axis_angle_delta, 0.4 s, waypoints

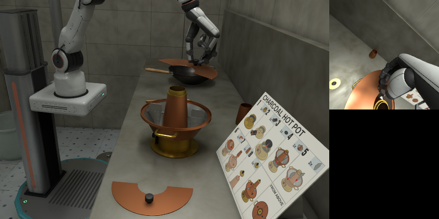R 690 -155 342, -20 -5 -98, 96 20 -20, 16, tips 22 48 176, 34 86 178, 9 84 178, -14 61 79, -31 60 72. Base. Camera 722 -1215 593, -13 90 -41, 99 16 4

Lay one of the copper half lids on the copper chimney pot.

position: -4.4 -0.1 -12.1; rotation: -0.01 0.01 1.00 26.8; gripper: 0.1; thumb: 0.2 2.2 -0.7; index: -0.2 -1.1 -0.4; middle: 0.0 -1.0 -0.5; ring: -0.1 0.0 0.0; little: 0.1 -0.1 0.1
base: 0.0 0.0 0.0
